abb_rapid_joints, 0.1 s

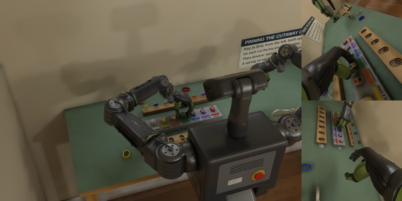R joints 115 78 -105 100 117 -67 -35, 447 -344 954, 0 0 -100, 58 81 0, 50, tips 15 14 124, 24 79 125, 6 79 125, -10 40 66, -22 39 59. L joints 92 26 -99 83 120 -53 -45, 488 -3 847, -3 -1 -100, 3 100 -2, 24, tips 15 -26 124, 24 -65 126, 7 -66 125, -10 -43 56, -22 -42 51. Torso joints 316. Base. Camera -745 488 1998, 75 -20 -63, -29 -96 -4
T_ROB_R: MoveAbsJ [115.1,77.7,-105.1,99.8,117.0,-67.2,-35.1], vmax, fine, tool0;
T_ROB_R: g_MoveTo 49.9;
T_ROB_R: Set_thumb [15.1,14.4,124.1];
T_ROB_R: Set_index [23.7,79.3,125.4];
T_ROB_R: Set_middle [6.3,79.4,125.4];
T_ROB_R: Set_ring [-9.9,40.4,66.1];
T_ROB_R: Set_little [-21.7,39.3,59.3];
T_ROB_L: MoveAbsJ [91.9,25.6,-99.1,82.8,120.2,-53.3,-45.0], vmax, fine, tool0;
T_ROB_L: g_MoveTo 23.9;
T_ROB_L: Set_thumb [14.8,-26.4,124.1];
T_ROB_L: Set_index [24.3,-64.8,125.7];
T_ROB_L: Set_middle [6.6,-65.8,125.1];
T_ROB_L: Set_ring [-10.0,-43.1,55.6];
T_ROB_L: Set_little [-22.0,-41.7,50.9];
Set_torso [316.3];
Set_base [0.0,0.0,0.0];

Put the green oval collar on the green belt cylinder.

T_ROB_R: MoveAbsJ [115.1,77.7,-105.1,99.9,116.9,-67.2,-35.1], vmax, fine, tool0;
T_ROB_R: g_MoveTo 50.5;
T_ROB_R: Set_thumb [15.3,14.2,124.5];
T_ROB_R: Set_index [23.6,79.3,125.4];
T_ROB_R: Set_ring [-9.9,40.5,65.6];
T_ROB_R: Set_little [-21.6,39.3,59.3];
T_ROB_L: MoveAbsJ [91.8,25.6,-99.2,82.8,120.2,-53.3,-45.2], vmax, fine, tool0;
T_ROB_L: g_MoveTo 8.9;
T_ROB_L: Set_thumb [15.8,-33.5,123.1];
T_ROB_L: Set_index [23.3,-59.9,124.8];
T_ROB_L: Set_middle [6.6,-61.9,124.2];
T_ROB_L: Set_ring [-10.1,-43.4,55.6];
T_ROB_L: Set_little [-21.4,-41.9,51.4];
